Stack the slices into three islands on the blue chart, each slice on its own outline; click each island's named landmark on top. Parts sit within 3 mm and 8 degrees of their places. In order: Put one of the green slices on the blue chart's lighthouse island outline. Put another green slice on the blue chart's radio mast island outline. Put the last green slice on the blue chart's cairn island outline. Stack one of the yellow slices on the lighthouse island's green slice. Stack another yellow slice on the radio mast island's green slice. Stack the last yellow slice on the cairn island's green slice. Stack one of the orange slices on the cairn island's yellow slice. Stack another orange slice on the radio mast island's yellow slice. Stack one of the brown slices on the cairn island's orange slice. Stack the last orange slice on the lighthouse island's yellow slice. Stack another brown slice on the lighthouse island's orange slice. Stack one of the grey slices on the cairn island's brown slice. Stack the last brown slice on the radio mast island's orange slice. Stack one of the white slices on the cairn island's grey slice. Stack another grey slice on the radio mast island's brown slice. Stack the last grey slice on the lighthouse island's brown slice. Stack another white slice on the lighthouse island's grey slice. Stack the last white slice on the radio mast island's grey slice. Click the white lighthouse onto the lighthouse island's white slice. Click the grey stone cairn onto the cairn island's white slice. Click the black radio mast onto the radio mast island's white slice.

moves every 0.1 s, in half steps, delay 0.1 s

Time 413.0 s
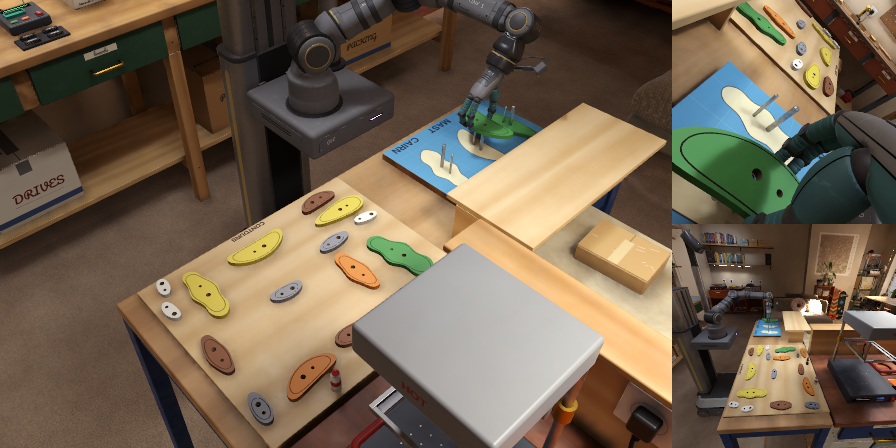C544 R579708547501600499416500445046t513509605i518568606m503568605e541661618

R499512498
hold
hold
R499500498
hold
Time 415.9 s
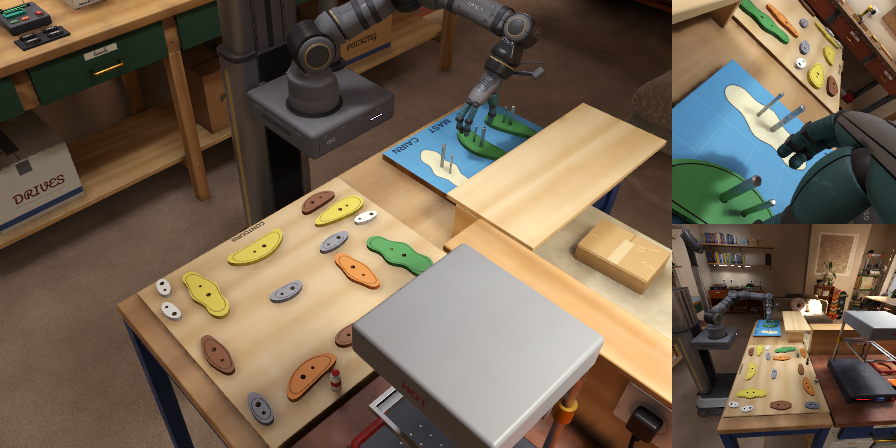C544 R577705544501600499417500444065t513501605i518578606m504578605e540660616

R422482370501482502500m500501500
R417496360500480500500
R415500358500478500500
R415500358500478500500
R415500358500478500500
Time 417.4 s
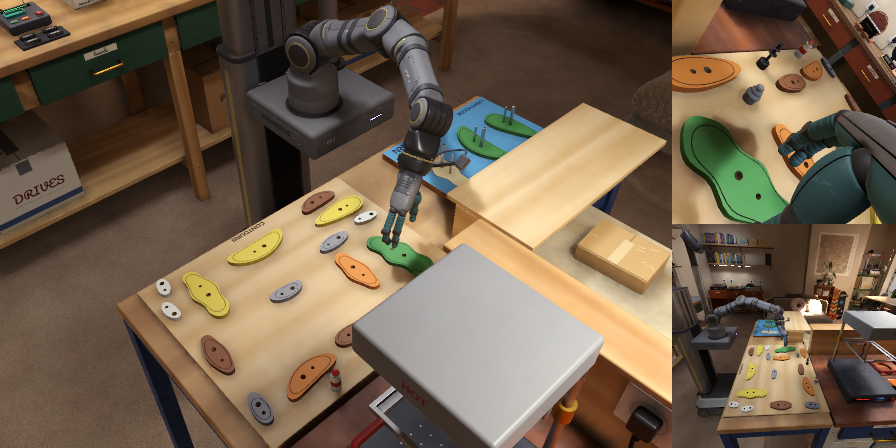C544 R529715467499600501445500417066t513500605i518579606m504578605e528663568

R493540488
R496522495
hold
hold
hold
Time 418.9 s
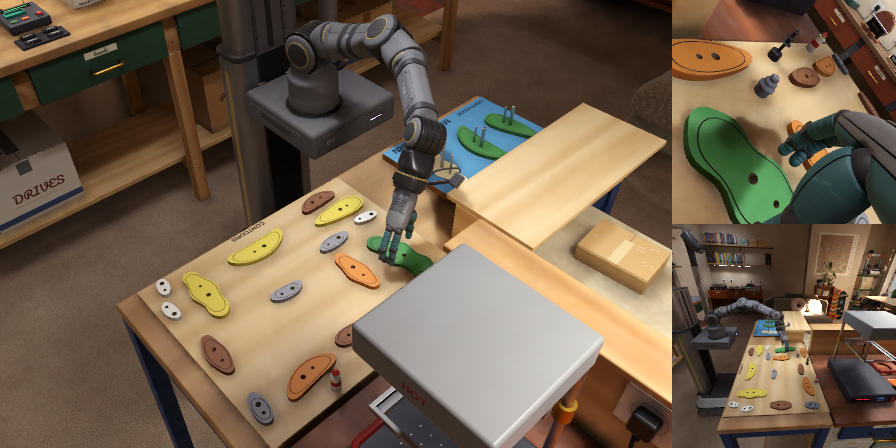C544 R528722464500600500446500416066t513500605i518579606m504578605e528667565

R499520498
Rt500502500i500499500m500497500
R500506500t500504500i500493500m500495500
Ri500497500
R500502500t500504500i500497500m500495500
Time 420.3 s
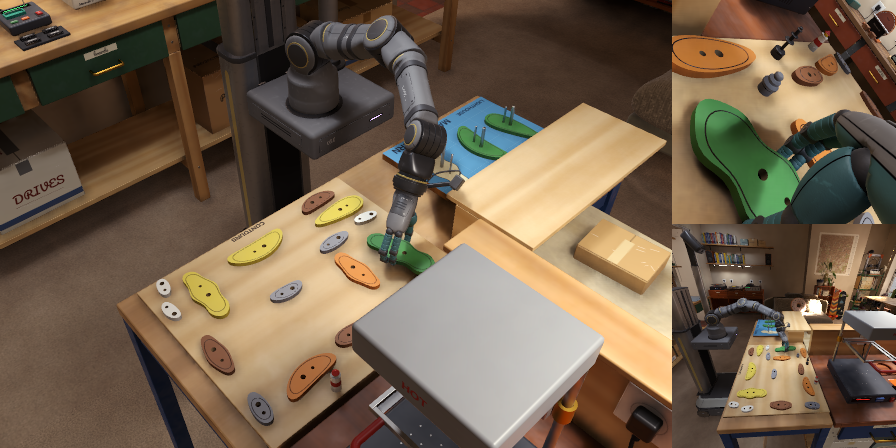C544 R528722464500600500446500416054t513506605i518573605m503573605e527667565

R529370518500464500500
R544380527500446500500
R553406535500434500500
R555432538500430500500
R553454540500430500500e475448537
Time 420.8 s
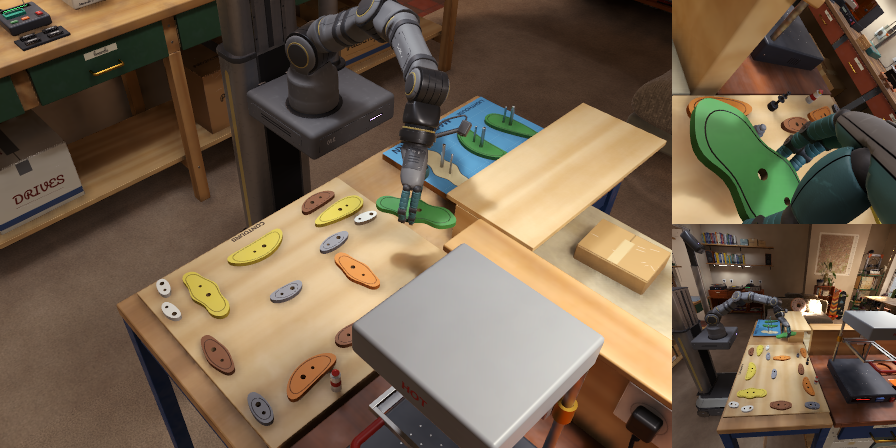C544 R536696469500600500477500403053t513507605i518573605m503572605e521651572

R551468539500432500500
R546480540500434500500
R542486541500436500500
R537490542502438499500
R536492543500440500500
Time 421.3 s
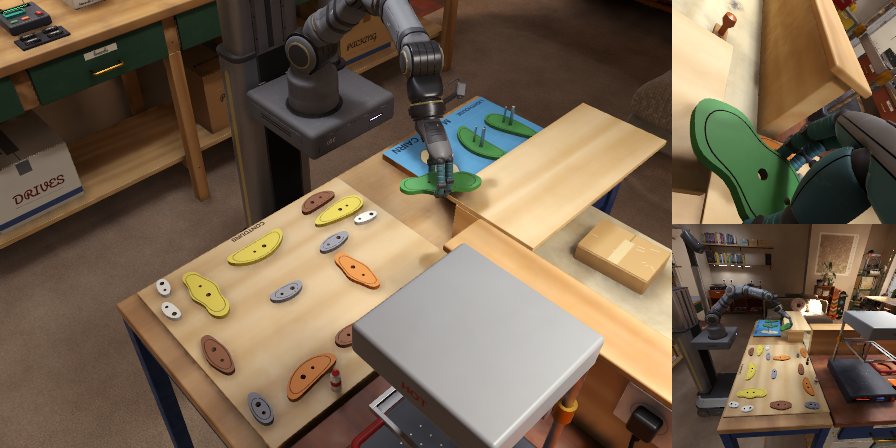C544 R546690477500600500523500403053t513507605i518573605m503572605e516643577

R533496545502440499500
R531498547500440500500
R528500549500438500500
R526498550500436500500
R524500554502434499500
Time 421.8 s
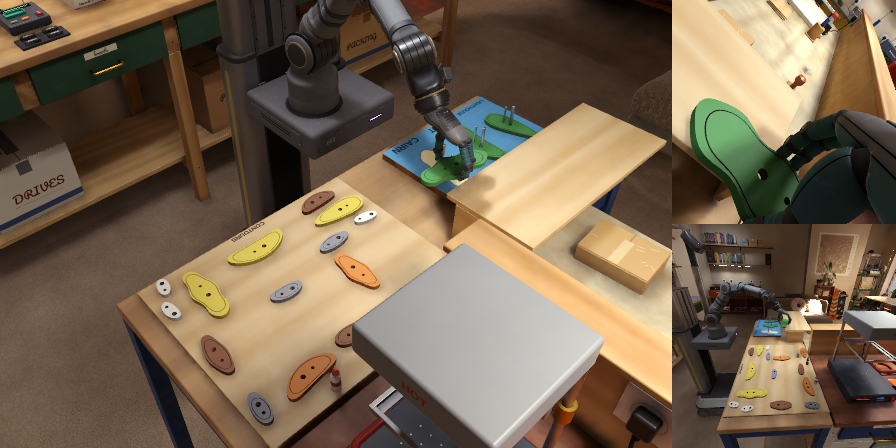C544 R554689488500600499567500426053t513507605i518573605m503572605e508637579

R524500557503432500500
R522502564502428499500
R518504569500424500500
R513508576500416500500
R510510581500412500500
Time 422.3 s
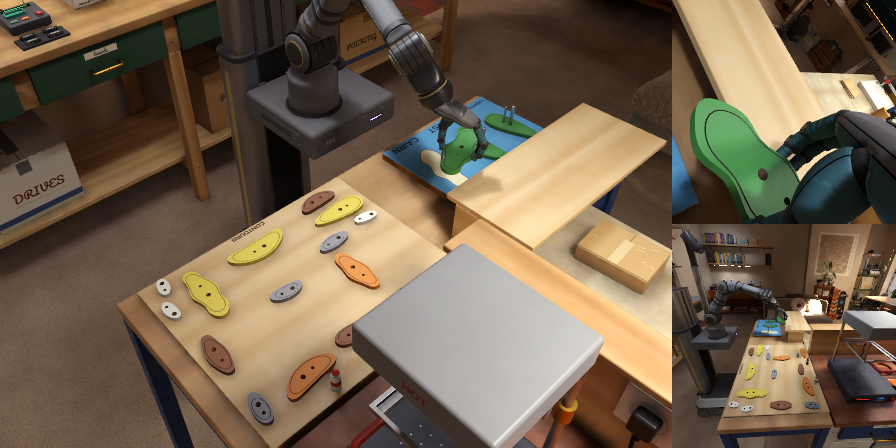C544 R559690502500600500596500470053t513507605i518573605m503572605e504636579

R503518586501408502500t500521498i499486499m501491499
R499524587503408500500
R494534581503412500500e509508493
R491542570502422499500
R493550556500438500500
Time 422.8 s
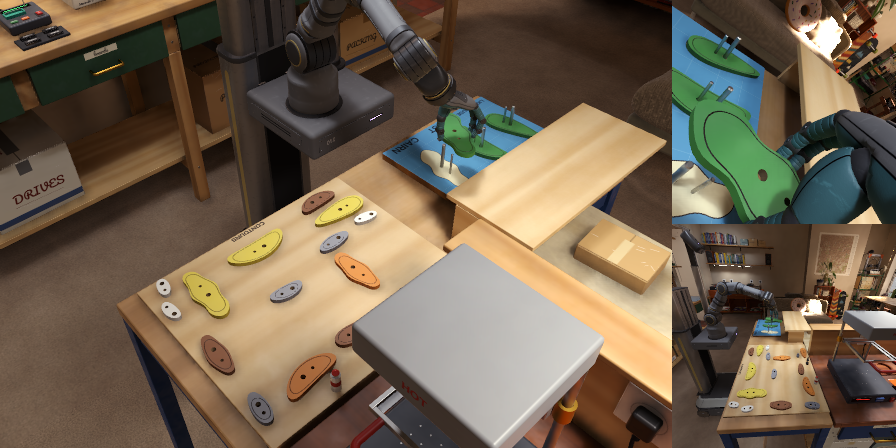C544 R560695520500600500593500536054t512506605i518572605m504572605e504637577

R493552541501456502500
R496546524501474502500
R496536511501486502500
R498520504
R498510501
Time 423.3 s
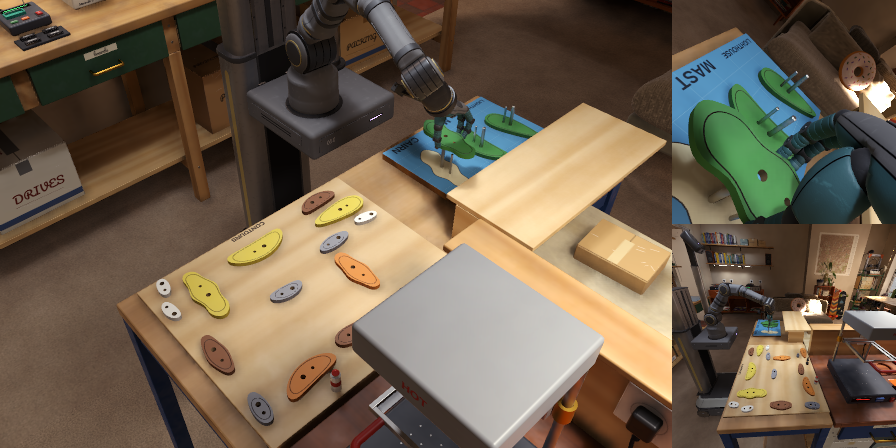C544 R559704527500600500580500560054t512506605i518572605m504572605e505638576

hold
hold
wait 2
R499502498500502500500
R499506498
R499510498
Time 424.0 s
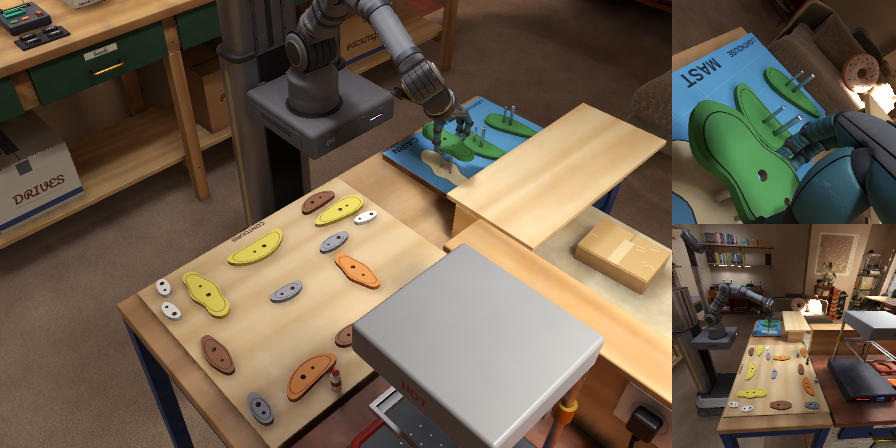C544 R559706527500600500580500560054t512506605i518572605m504572605e506638576

R500512500t502522497i499487499
R500512500
R500512500
R499512498
R499512498
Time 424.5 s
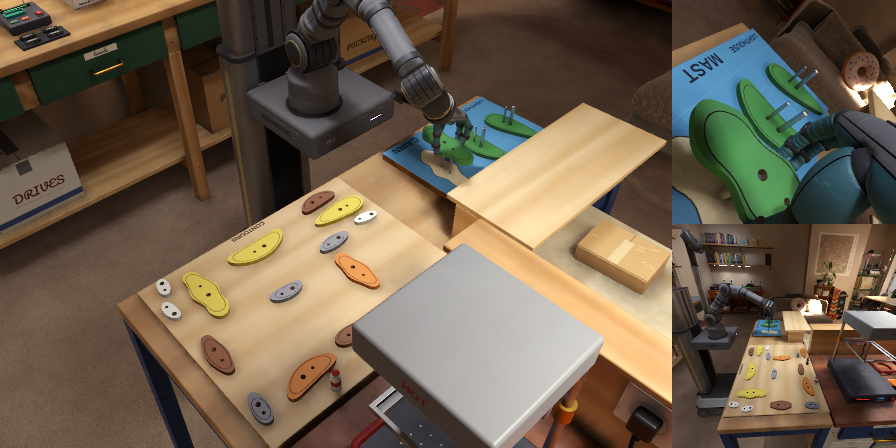C544 R559708527500600500580500560053t512506605i518572605m504572605e506639575

R499508498
hold
hold
R500502500
R500516500
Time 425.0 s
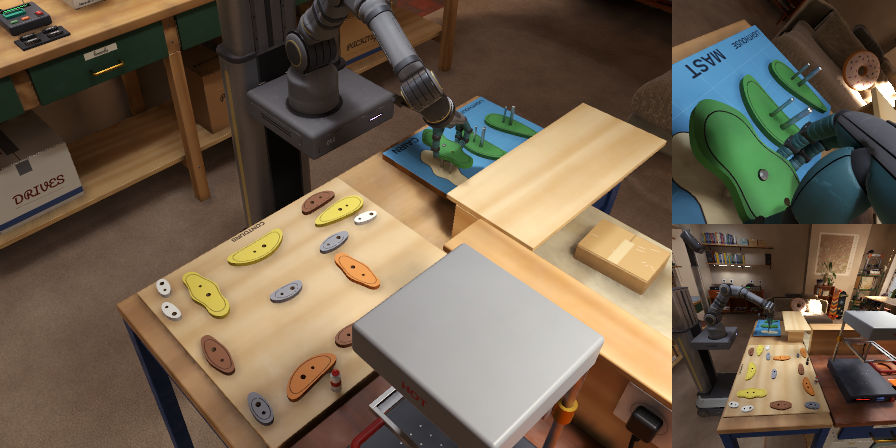C544 R559710527500600500580500559053t513506604i518572605m504572605e506639575

R500532500500502500500
R500548500
R499558498
R497552500
R499538498
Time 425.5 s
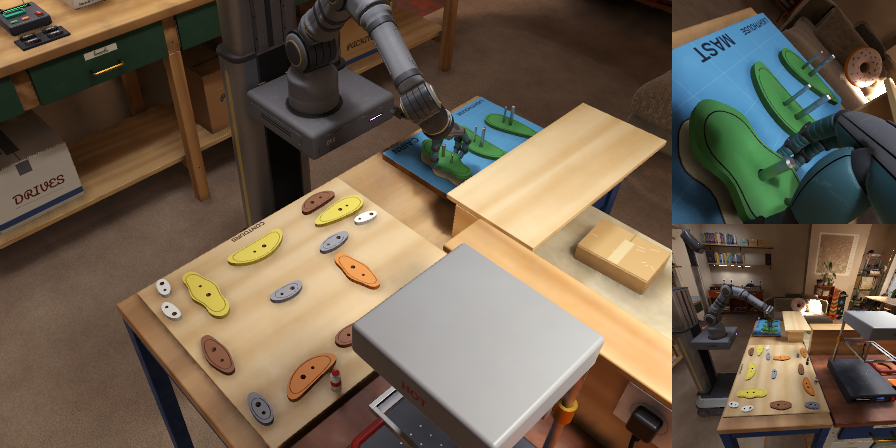C544 R559718527499600500581500559053t513506604i518572605m504572605e507641573

R500520500
hold
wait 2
Rt501511500i499493500m500495500
Rt499500500i500499500m500499500
Rt500499500i500501500m500501500
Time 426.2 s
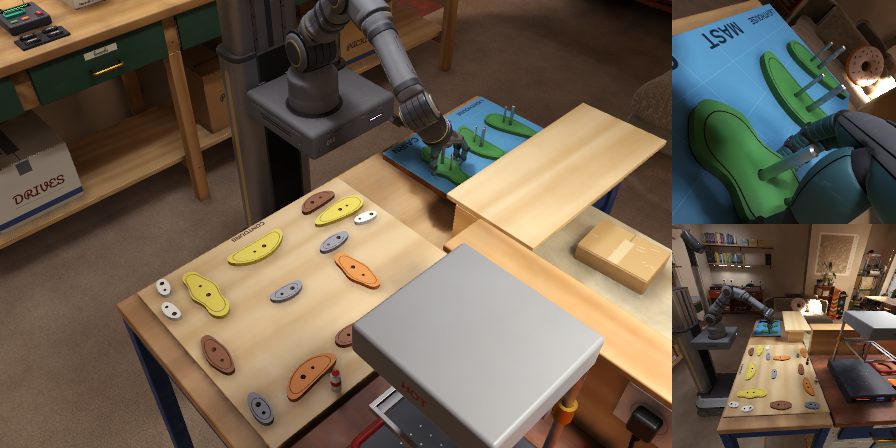C544 R559722527500600500581500559054t513505605i518572605m503572605e508642572

Rt500499500i500502500m500502500
Rt500499500i500503500m500503500
Rt500498500i500503500m500503500
R499488498t500495500i500505500m500507500
R499466498m500507500
R489432493500508500500
R471398485500522500500m500501500
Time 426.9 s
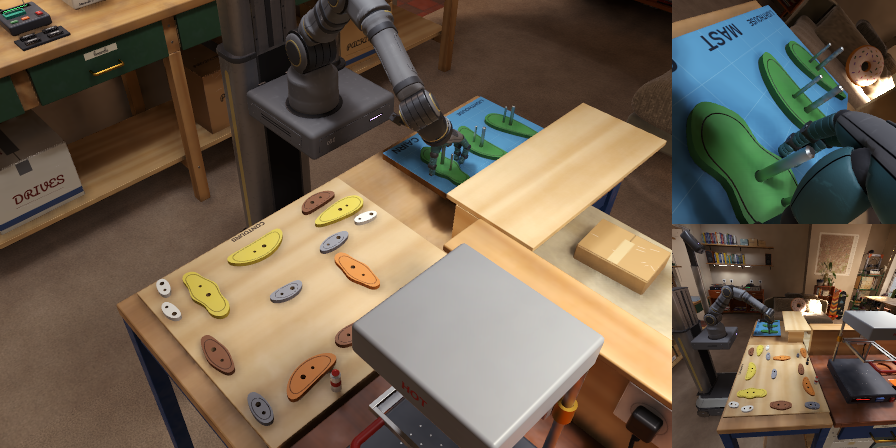C544 R559719527500600500581500559068t512499604i518579606m503580605e507640573

R440388468500544500500t500506500i500495500m500493500
R409398451500568500500t500508500i500494500
R383426437502588499500t500506500i500497500m500499500
R366452429502600499500t500501500i500499500m500499500
R358478425500606500500t500504500i500496500m500495500
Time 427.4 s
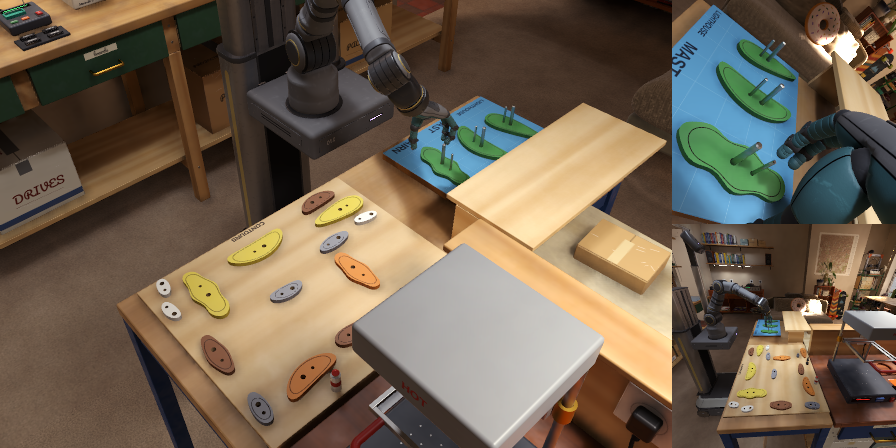C544 R545700520500600500596500526058t513505605i518574606m503575605e498633582

R357498424500608500500m500495500
R360520424500604500500t500501500i500501500m500499500
R366542429500600500500t501508500i500495500m500498500
R385564437498586501500t500501500i500498500
R409582451500568503500t500506500i500496500m500497500
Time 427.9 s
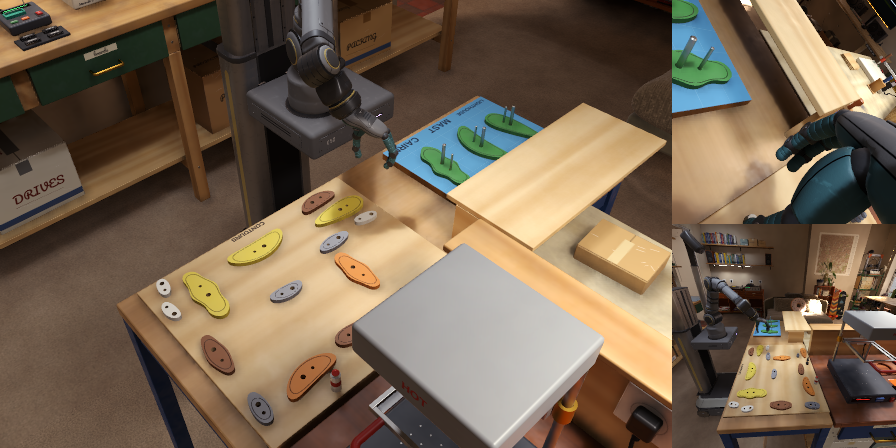C544 R515700504501600501587500450051t513508605i518572606m503572605e489629588

R440590468500546503500t500498500i500501500m500499500
R464586480500528503500
R484570489498514501500e514514469
R494552495
R499532498
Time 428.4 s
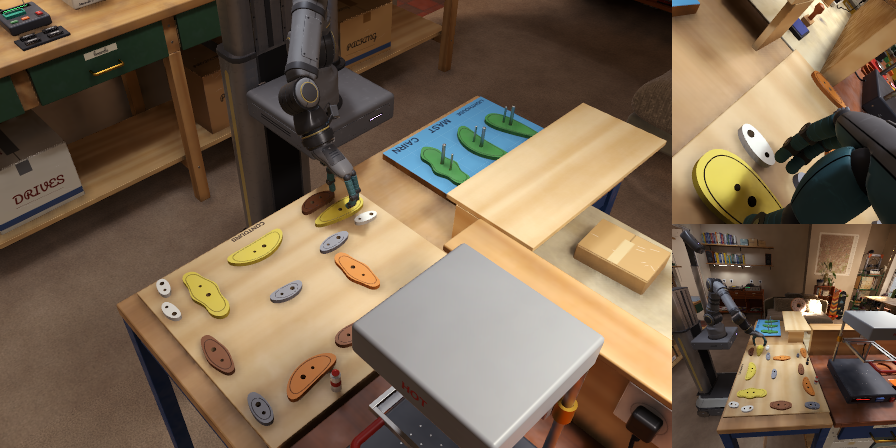C544 R501717497500600500564500423048t513510605i518570606m503570605e490631582

R499516498
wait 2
R500500500
hold
R500506500
R502516499
